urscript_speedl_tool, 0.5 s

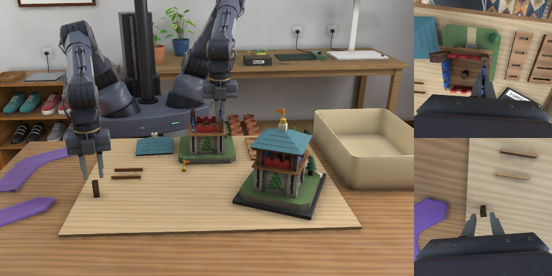R -322 507 973, 0 100 0, 97 0 23, 31. L 35 446 1243, 0 100 0, 100 0 3, 5. Base. Camera 588, -1 38 92, 100 2 0

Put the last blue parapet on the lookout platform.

speedl(in_tool([-0.002, 0.002, 0.040, 0.00, 0.00, 0.00]), a=5) # right
rq_move(184) # right
speedl(in_tool([0.005, 0.000, 0.028, -0.02, -0.01, 0.02]), a=5) # left
rq_move(255) # left
set_base([0.000, 0.000, 0.000])
